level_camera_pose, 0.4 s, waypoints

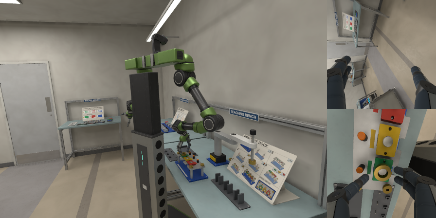R 139 572 1320, -6 100 -2, -86 -7 -50, 53, tips 0 -36 145, 12 35 147, -12 35 146. L -445 388 1824, -56 58 59, 39 82 -42, 126, tips 0 75 145, 12 -74 147, -12 -74 147. Base. Camera 1522, -1 16 99, 100 6 0
R535643580494600498414493450053t500500500i500500500m500500500 L389597706444558559539582458126t500500500i500500500m500500500 B500500500

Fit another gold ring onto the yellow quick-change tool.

R543633595495600499409495460054t500501500i500501500m500501500
